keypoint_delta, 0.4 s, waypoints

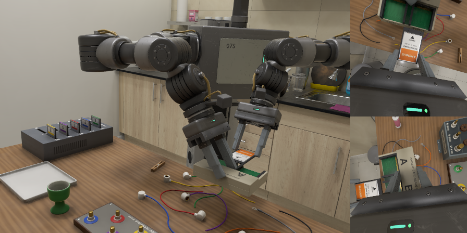R 126 288 606, 45 82 -35, -61 0 -79, 44. L 207 295 746, -30 87 -40, -79 1 61, 53. Camera 414, 1 28 96, 100 -5 0

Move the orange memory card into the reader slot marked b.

R500499500494500493506500509 L485499504509501494494501505
